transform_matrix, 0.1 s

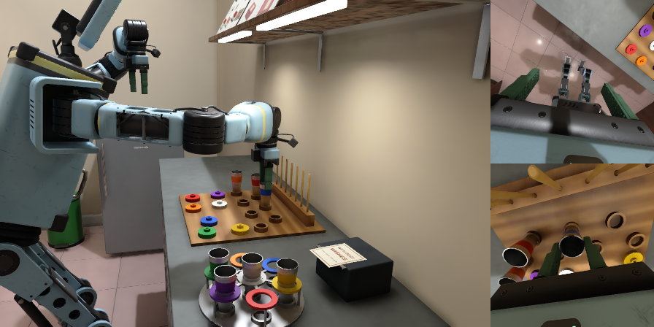R 569 -373 96, 1 0 -100, -34 -94 0, 40. L 347 115 364, 0 0 -100, 0 -100 0, 110. Base. Camera -129 -1251 456, 56 79 -26, 82 -57 1
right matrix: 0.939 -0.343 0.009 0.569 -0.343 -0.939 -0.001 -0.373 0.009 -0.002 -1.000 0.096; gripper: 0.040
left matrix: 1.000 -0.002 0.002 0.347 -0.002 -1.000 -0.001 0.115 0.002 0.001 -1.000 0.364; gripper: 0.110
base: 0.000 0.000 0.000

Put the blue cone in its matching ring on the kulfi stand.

right matrix: 0.939 -0.344 0.009 0.569 -0.344 -0.939 0.000 -0.373 0.009 -0.003 -1.000 0.101; gripper: 0.001
left matrix: 1.000 -0.002 0.001 0.348 -0.002 -1.000 -0.001 0.114 0.001 0.001 -1.000 0.364
